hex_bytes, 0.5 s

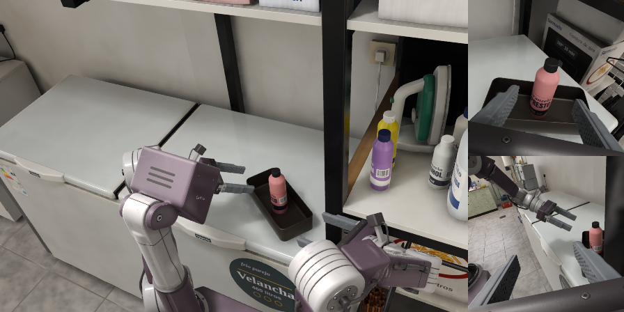R 65 863 676, -65 32 69, 72 0 69, 80. L -110 1015 1012, 83 50 24, 28 -1 -96, 80. Camera 2102, -10 67 74, 99 14 0

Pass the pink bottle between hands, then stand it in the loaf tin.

80080080180080080046E7FF7F47CF800800800452
